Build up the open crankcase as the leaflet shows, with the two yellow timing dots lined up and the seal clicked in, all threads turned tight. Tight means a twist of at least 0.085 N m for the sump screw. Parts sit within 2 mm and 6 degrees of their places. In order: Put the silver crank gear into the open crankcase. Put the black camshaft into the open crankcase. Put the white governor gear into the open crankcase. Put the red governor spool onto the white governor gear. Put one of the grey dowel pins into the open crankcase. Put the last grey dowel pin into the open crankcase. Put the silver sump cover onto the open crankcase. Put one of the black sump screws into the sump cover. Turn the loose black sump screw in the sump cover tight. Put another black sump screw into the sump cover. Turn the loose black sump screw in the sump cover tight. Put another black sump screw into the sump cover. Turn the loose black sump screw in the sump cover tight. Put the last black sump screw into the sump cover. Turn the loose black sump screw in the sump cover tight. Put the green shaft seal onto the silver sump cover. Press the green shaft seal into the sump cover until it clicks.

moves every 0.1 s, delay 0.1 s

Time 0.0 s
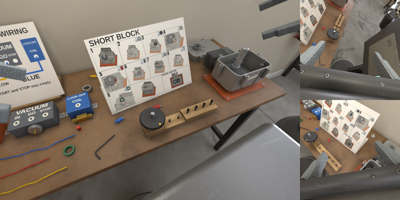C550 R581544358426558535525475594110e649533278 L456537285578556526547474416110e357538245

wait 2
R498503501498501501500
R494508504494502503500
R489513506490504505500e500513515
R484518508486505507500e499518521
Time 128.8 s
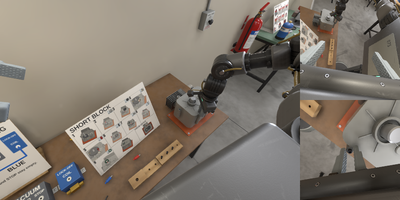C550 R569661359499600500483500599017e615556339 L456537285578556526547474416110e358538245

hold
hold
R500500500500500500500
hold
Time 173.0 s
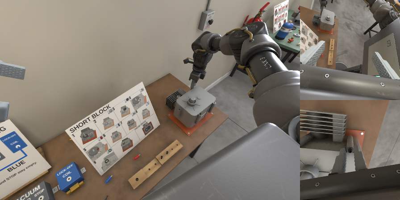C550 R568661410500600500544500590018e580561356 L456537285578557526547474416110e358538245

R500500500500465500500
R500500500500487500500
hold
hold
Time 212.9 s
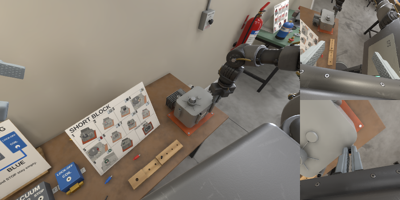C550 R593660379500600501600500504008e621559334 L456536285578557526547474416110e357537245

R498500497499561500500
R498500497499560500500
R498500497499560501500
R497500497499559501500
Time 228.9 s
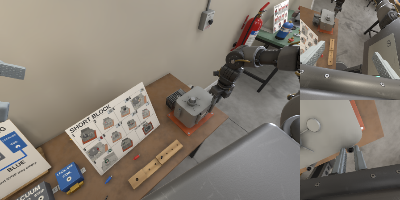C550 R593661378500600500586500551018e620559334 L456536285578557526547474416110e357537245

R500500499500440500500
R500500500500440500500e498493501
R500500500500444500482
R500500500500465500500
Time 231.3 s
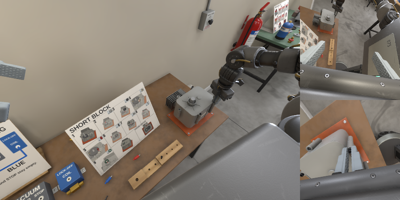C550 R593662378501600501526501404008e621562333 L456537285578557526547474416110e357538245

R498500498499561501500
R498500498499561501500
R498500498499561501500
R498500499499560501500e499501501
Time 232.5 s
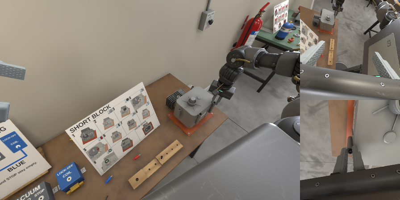C550 R593662378499600499418500558017e622566332 L456537285578556526547474416110e358538245

hold
hold
R500499500500476500500e499496502
R500499500500451500500
R500499500500442500500
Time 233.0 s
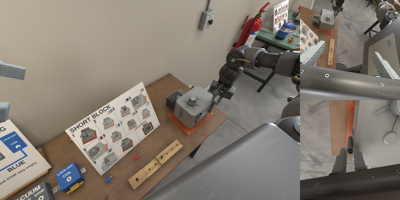C550 R593662378500600499412500547017e622565332 L456537285578557526547474416110e358538245

R500500500500442500500
R500500500501441500500
R500500500501442500500
R500500500500442500500e499495501
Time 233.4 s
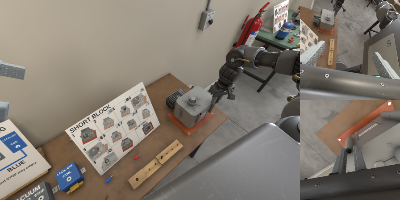C550 R593661378500600499407500462017e621564333 L456537285578557526547474416110e358538245

R500500500500450500500
R500500500500490500500
R500500499500533499483
R500500500500554499500
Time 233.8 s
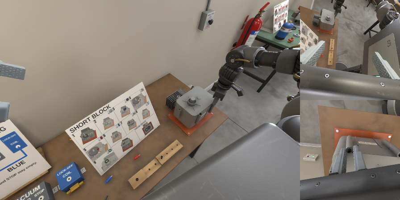C550 R593662378500600499443499418017e621563333 L456537285578556526547474416110e358538245

R500500500500559500500
R500499500500558500500e500501500
R500499500500559500500
R499500500500559500500
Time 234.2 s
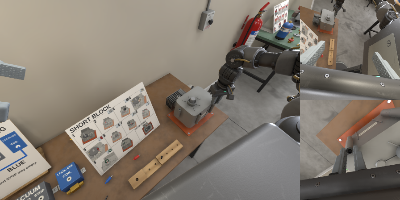C550 R593662378500600499401500488017e621564333 L456537285578557526547474416110e358538245

R499500499500554501500
R500500499500533501500
R500501499500513500500
hold
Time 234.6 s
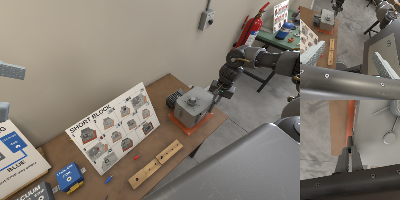C550 R593661378500600500417500556009e622565332 L456537285578557526547474416110e358538245

hold
R500501500499500500512
hold
hold
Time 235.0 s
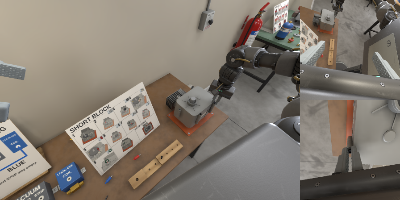C550 R593661378500600499419500558009e621566332 L456537285578556526547474416110e358538245

hold
R500498500
R500492499
R499486499501498500505
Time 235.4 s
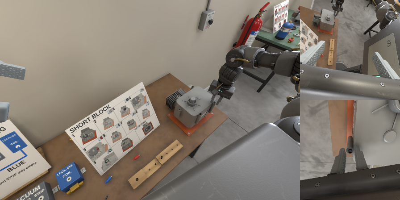C550 R593662378500600499419501558021e621566332 L456537285578557526547474416110e357538245

R493483495504489500500
R487483490506478499500
R480486485509466496500
R473489481511457494500
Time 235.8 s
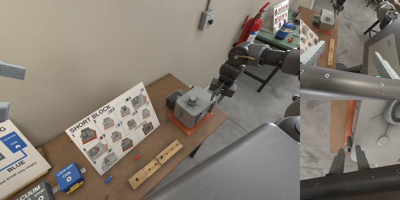C550 R590655376500600504410499544026e625563330 L456537285578557526547474416110e358538245

R469492478511452492500e504494497
R469494477510451491500
R468495477508451489500
R467496475506451488500
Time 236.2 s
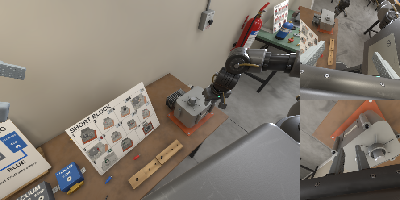C550 R578651367503598522403508477026e627561328 L456537285578556526547474416110e358538245

R466498474504451487500
R465501473503450487500
R465504473501451487500e472506524
R465507472500451487500e465497530
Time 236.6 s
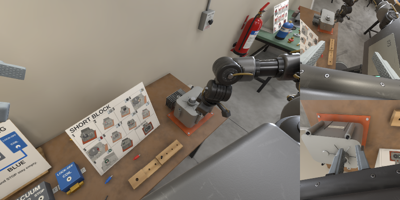C550 R563650356501595531447527419026e620565334 L456537285578557526547474416110e357538245

R465511473500450488500e461498528
R466515472500450488500e457503526
R468518472499451488500e455510522
R469520472499451488500e456517518
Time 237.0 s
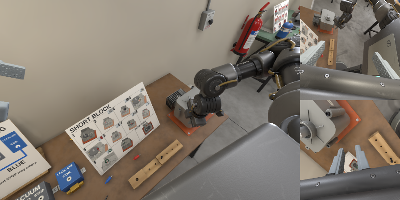C550 R548655344496595530521530407026e603565346 L456537285578557526547474416110e358538245

R470521472498451488500e456520514
R471521470497450488500e451515513
R473518471496451489500e453512509
R473516472495451489500e457515506
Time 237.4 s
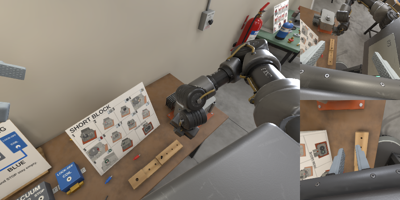C550 R535664332494597523583518448026e582572353 L456537285578557526547474416110e357538245

R474516470493451490500e461515503
R475516471492451491500
R478516473492455493500
R481515477492462496500
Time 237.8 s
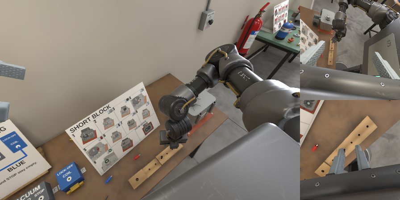C550 R524671320497599510598501517026e564578355 L456537285578557526547474416110e358538245

R487514485494475498500
R493512492497487499500
R497507497498495500500
R500502499499499500500
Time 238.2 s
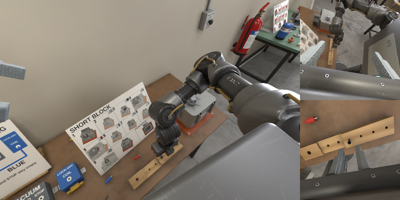C550 R518677313500600500584500555026e557584353 L456537285578557526547474416110e358538245

hold
hold
R500505501
R500511502501500500500
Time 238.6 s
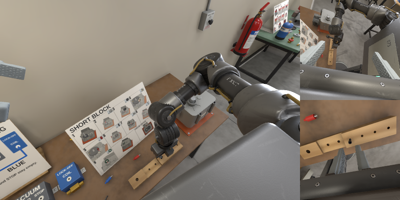C550 R517678313500600499583500556026e557585353 L456537285578557526547474416110e358538245

R500518502
R499522501
R500520501
R500514500
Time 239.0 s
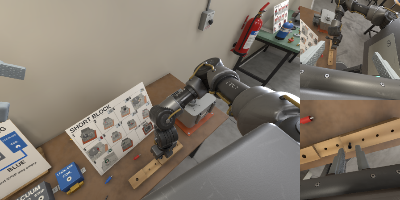C550 R517685313500600500583500556026e558589351 L456537285578557526547474416110e358538245

hold
R500501500
hold
R500500500
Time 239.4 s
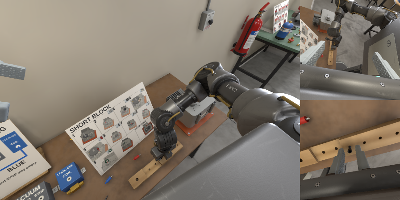C550 R517689313500600500583500556026e559592350 L456537285578556526547474416110e358538245

R500500500500500500475
hold
hold
hold
R500499500
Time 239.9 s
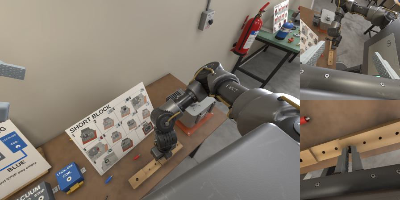C550 R517689313500600500583500556009e559592350 L456537285578557526547474416110e358538245

R500493500e497493503
R500484500e496488506
R500475501501499500500e496483508
R502469505502497501500e498477509
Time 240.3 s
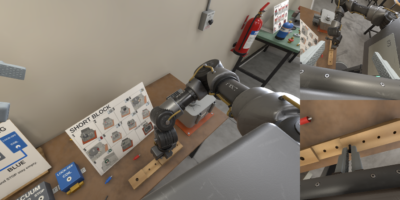C550 R517685313500600500583500556008e558589351 L456537285578557526547474416110e358538245

R506465520507489502500e508471511
R512464535512481503500e521468510
R516465546515475503500
R519468552515473501500
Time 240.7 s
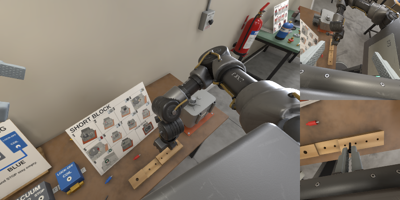C550 R520671322496599510573496568008e563577355 L456537285578556526547474416110e358538245

R520469553514472498500
R520468553512472495500
R519466552510472492500
R516465551507471490500
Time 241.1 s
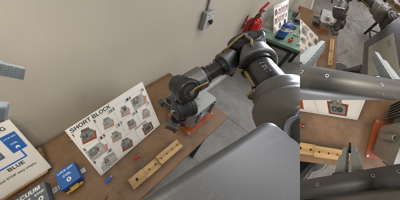C550 R528657344490596526539479590008e583564354 L456537285578556526547474416110e357538245

R513467552504467488500e527470492
R512472553500464487500
R515483554493464487500
R519494552488467489500
